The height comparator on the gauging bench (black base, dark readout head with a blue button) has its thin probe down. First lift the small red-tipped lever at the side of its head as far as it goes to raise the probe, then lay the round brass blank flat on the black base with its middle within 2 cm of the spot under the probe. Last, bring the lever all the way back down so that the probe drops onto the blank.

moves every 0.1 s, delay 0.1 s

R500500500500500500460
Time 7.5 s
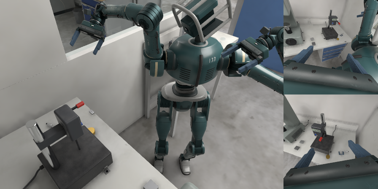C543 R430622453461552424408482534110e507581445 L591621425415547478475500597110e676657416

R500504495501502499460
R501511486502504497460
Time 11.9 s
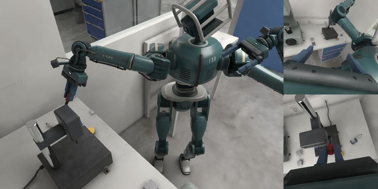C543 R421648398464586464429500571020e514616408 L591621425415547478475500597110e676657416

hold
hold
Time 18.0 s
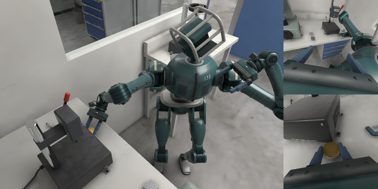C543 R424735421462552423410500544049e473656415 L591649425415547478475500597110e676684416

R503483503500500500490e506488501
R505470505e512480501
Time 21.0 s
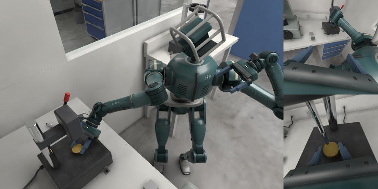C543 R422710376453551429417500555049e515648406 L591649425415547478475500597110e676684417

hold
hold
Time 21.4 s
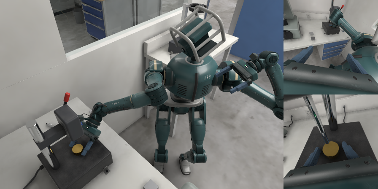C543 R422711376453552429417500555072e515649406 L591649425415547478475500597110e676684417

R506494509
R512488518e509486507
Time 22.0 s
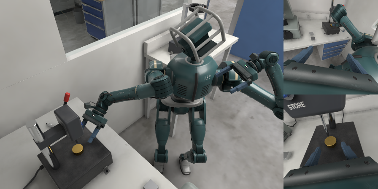C543 R430701389454552428416500554062e520641410 L591649425415547478475500597110e676684416

R500459533503498491500
R497456529507500492500
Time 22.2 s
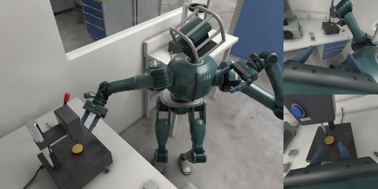C543 R431693397458554427415505553048e519633415 L591649425415547478475500597110e676684417

R497452522512503495500
R497450517515505496500
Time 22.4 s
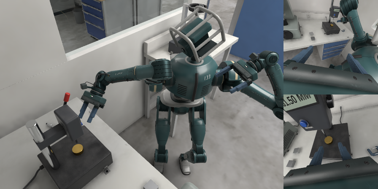C543 R430684403461561431416507554048e520627420 L591649425415547478475500597110e676684417

R498449511516508496500
R498450506516510496500
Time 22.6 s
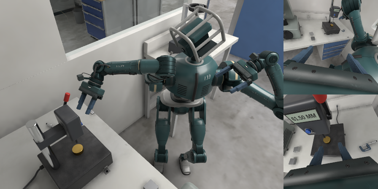C543 R430673406460569440418503558048e524625422 L591649425415547478475500597110e676684417

R499450501514510494500
R500451499512510492500
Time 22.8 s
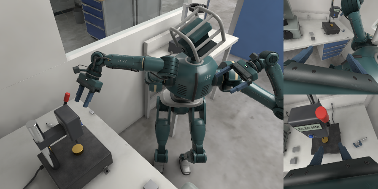C543 R429662407458577451423498563048e527625423 L591649425415547478475500597110e676684417

R500460498509508491500
R500472498505506492500
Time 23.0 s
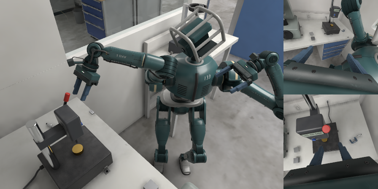C543 R429651406460583461427498569048e525625423 L591649425415547478475500597110e676684417

R500485498502503495500
hold
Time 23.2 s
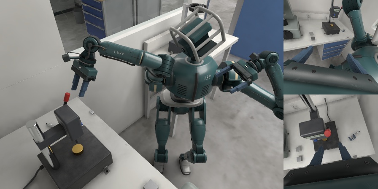C543 R429646406464586465430499571048e521624423 L591649425415547478475500597110e676684417

R500500500500500500500
R500500500
R499500499
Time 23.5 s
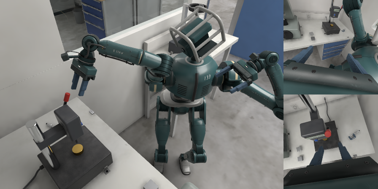C543 R429646406464587466430500572048e520623423 L591649425415547478475500597110e676684417

R494501494
R489502489
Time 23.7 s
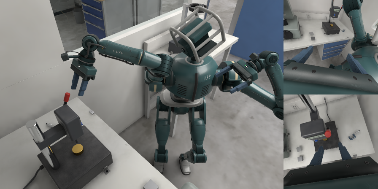C543 R429646406464587465430500572048e520623423 L591649425415547478475500597110e676684417

R484502485
R482501483
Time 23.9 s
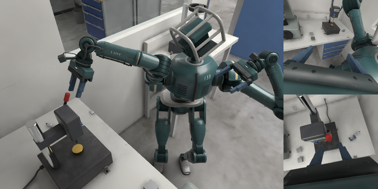C543 R426646403464587466430500572048e518624423 L591649425415547478475500597110e676684417

R484501485
R489502489
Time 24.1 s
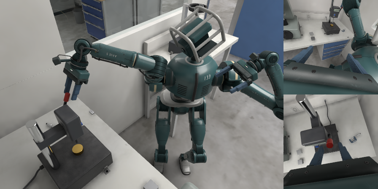C543 R422646399464587466430500572048e514624422 L591649425415547478475500597110e676684417

R495501495
hold
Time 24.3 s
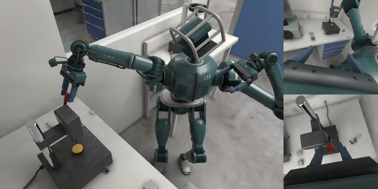C543 R420647397464587466430500572048e511625421 L591649425415547478475500597110e676684417

R500499500
R500499500500500500460
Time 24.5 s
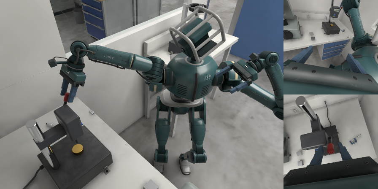C543 R420647397464587466430500572048e511625421 L591649425415547478475500597110e676684417

R500500499500500500460
R500500500500500500460
